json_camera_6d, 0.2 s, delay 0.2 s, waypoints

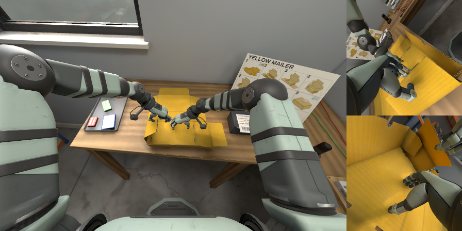R 40 68 723, -2 60 80, -100 0 -2, 70, tips 11 -4 104, 17 79 105, 3 78 105, -10 80 102. L -65 32 622, -11 60 79, -99 -7 -9, 30, tips 14 -10 91, 13 -68 91, 5 -37 63, -9 -34 56. Base. Head 0 52. Camera 623, 0 -62 -78
{"right": {"position": [0.040, 0.068, 0.723], "rotation": [0.007, 0.800, -0.600, -1.000, -0.004, -0.016], "gripper": 0.070, "thumb": [0.011, -0.004, 0.104], "index": [0.017, 0.079, 0.105], "middle": [0.003, 0.078, 0.105], "ring": [-0.010, 0.080, 0.102]}, "left": {"position": [-0.065, 0.032, 0.622], "rotation": [0.004, 0.794, -0.608, -0.994, -0.066, -0.092], "gripper": 0.030, "thumb": [0.014, -0.010, 0.091], "index": [0.013, -0.068, 0.091], "middle": [0.005, -0.037, 0.063], "ring": [-0.009, -0.034, 0.056]}, "base": [0.000, 0.000, 0.000], "head": [-0.001, 0.900]}

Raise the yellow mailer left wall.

{"right": {"position": [0.042, 0.078, 0.729], "rotation": [0.004, 0.791, -0.612, -1.000, 0.000, -0.005], "gripper": 0.067, "thumb": [0.013, -0.001, 0.105], "index": [0.018, 0.079, 0.106], "middle": [0.003, 0.079, 0.106], "ring": [-0.010, 0.080, 0.102]}, "left": {"position": [-0.135, 0.025, 0.614], "rotation": [0.007, 0.791, -0.611, -0.998, -0.036, -0.059], "gripper": 0.029, "thumb": [0.013, -0.011, 0.091], "index": [0.013, -0.069, 0.091], "middle": [0.006, -0.037, 0.062], "ring": [-0.009, -0.034, 0.055]}, "base": [0.000, 0.000, 0.000], "head": [-0.001, 0.900]}
